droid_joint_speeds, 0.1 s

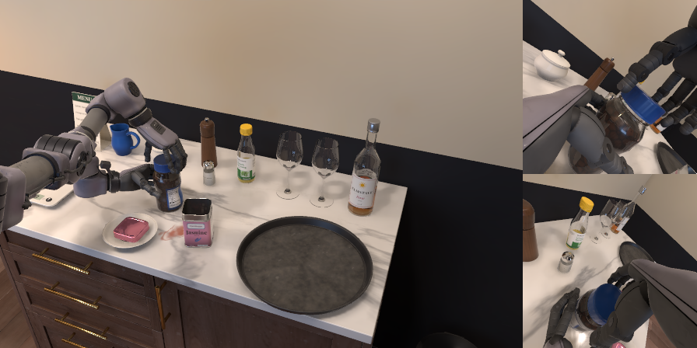R joints 61 -21 29 -41 -95 97, 673 -131 1068, -2 10 -100, 17 -98 -10, 84, tips 15 -3 124, 25 97 125, 5 97 125, -15 96 122, -37 91 108. L joints 40 -17 40 71 -35 -8, 673 -130 991, 6 -97 -23, -100 -7 0, 96, tips 16 12 123, 26 -104 125, 5 -107 125, -16 -107 122, -40 -102 103. Torso joints 572. Base. Camera -308 -793 1803, 78 29 -56, 36 -93 1

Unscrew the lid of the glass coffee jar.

[0.00, 0.00, 0.00, 0.00, 0.00, 0.00, 0.22, 0.000, 0.010, 0.000, 0.000, -0.010, 0.000, 0.000, -0.020, 0.000, 0.000, -0.010, 0.000, 0.000, -0.020, 0.000, 0.00, 0.00, 0.00, 0.00, 0.00, 0.00, 0.08, 0.000, -0.010, 0.000, 0.000, 0.020, 0.000, 0.000, 0.010, 0.000, 0.000, 0.010, 0.000, 0.000, 0.010, 0.010, 0.000, 0.000, 0.000, 0.00]
